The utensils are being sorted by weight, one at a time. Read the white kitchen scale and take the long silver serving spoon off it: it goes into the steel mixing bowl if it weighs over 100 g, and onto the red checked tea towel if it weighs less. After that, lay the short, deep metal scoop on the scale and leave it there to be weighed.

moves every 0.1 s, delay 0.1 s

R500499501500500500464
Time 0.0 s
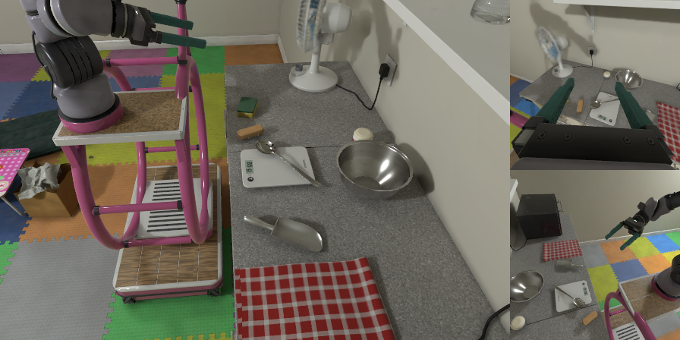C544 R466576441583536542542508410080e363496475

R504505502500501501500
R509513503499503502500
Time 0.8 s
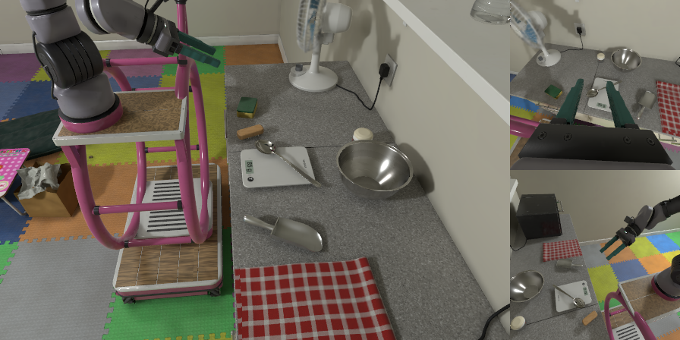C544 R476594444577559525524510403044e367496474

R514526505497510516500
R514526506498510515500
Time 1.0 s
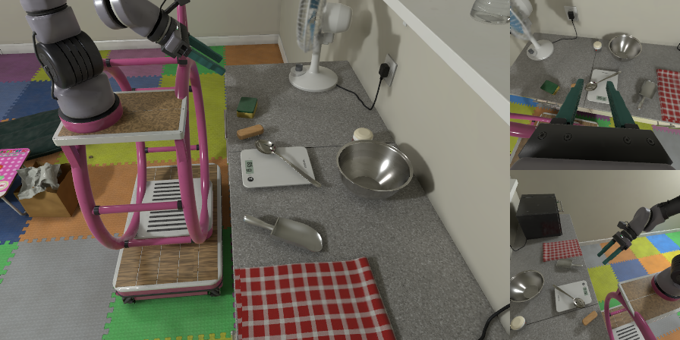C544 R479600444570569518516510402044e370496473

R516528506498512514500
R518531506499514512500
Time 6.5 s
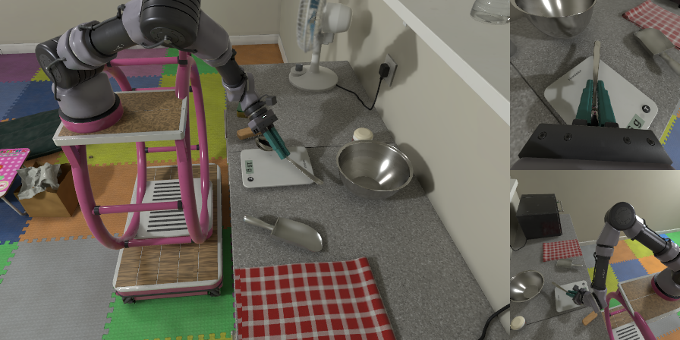C544 R522669438555563446430500429008e452554418

R502481451500496500500e465486465
R502487448500495500500e465491465
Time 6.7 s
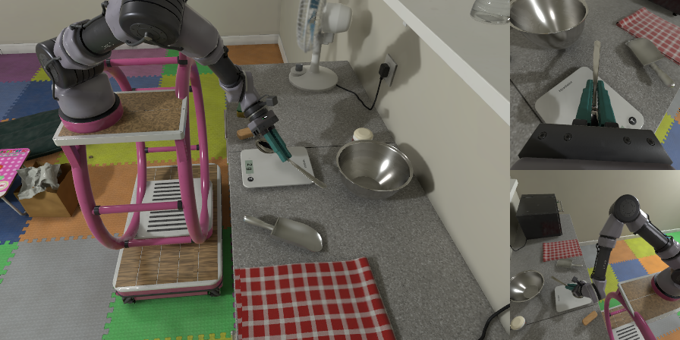C544 R522665428556563447431500427008e445550411

R502490448500495500500e465495467
R502492447499494499500
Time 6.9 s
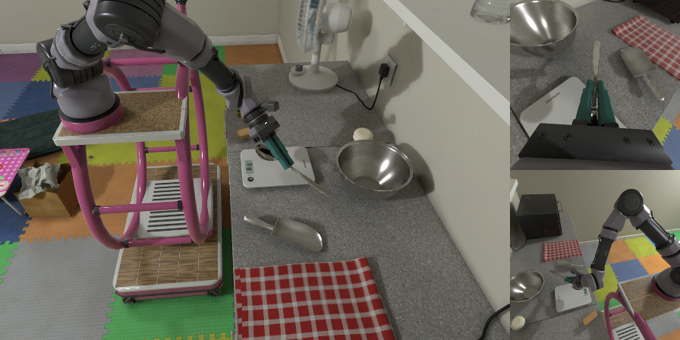C544 R523662417558563449434500425008e437549404

R502494446500494499500
R502496446500494500500
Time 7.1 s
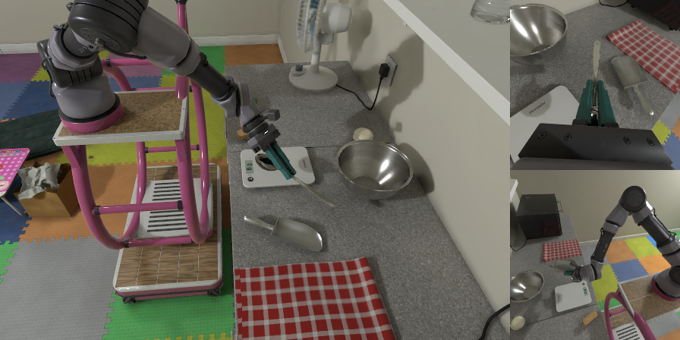C544 R523661406561563451437500422008e430549397

R502498447500494500500
R502499448500494500500
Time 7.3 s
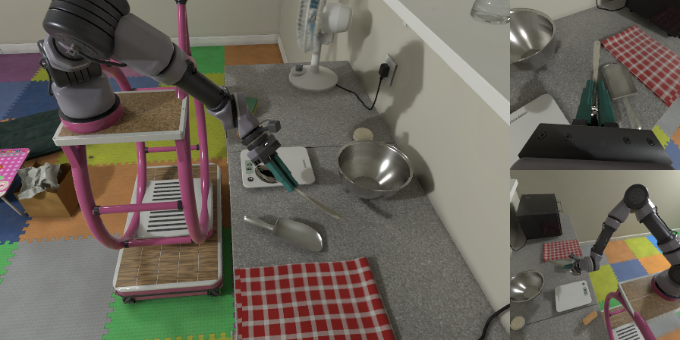C544 R524661394562563454441500419008e424550392

R502500447500495500500
R502501447500495500500
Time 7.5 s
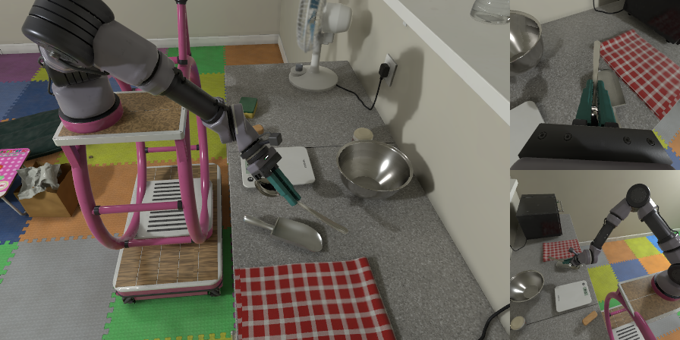C544 R525661383564563457444500417008e419551388

R502503448500494500500
R502504448500494500500
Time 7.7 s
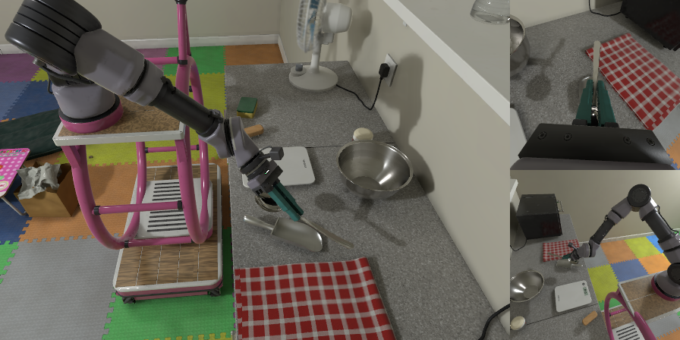C544 R525662371566563459447500415008e414553384

R502505447500495499500
R502508448500495499500
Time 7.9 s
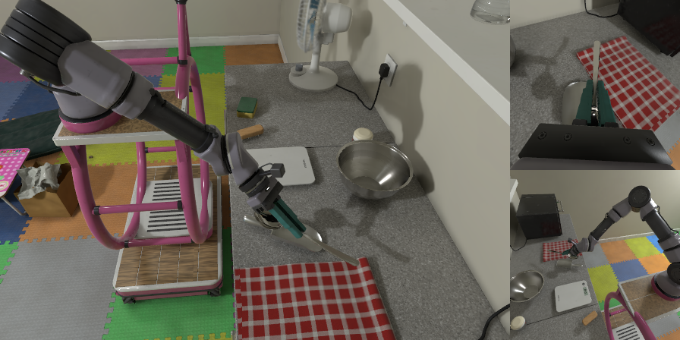C544 R526663360567563462451500413008e411557381

R502509449499495500500
R502512453499496500500
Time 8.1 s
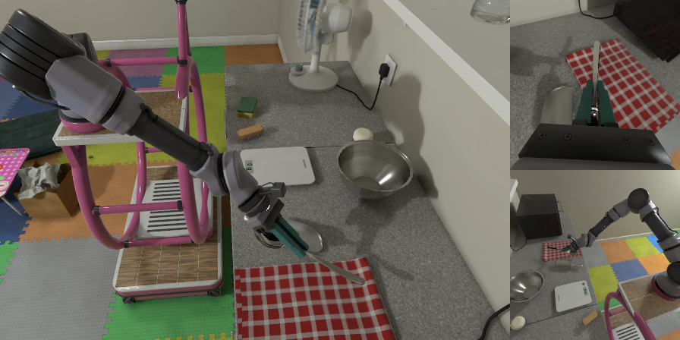C544 R526665348569563465454500411008e409562377

R501514458500498500500
R500515470500499500500
